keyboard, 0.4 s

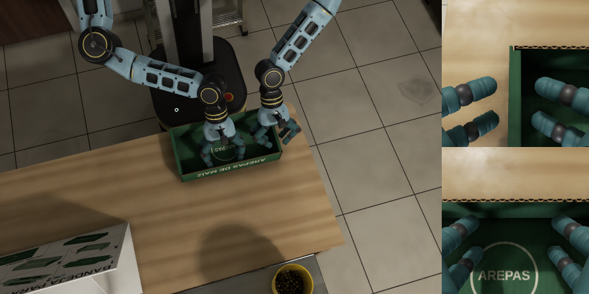R 7 1130 398, 14 82 -55, -97 0 -25, 69, tips 19 -43 129, 19 43 129, -19 43 129, -19 -43 129. L 158 1133 439, 15 80 -59, -97 0 -24, 30, tips 19 23 109, 19 -23 109, -19 -23 109, -19 23 109. Base. Camera 1165, 0 93 36, 100 0 0

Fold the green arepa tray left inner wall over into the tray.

R> a8 r46 w21 L> a4 r41 w17 z9 thumb 0 3 2 index 0 -3 2 middle 0 -3 2 ring 0 3 2
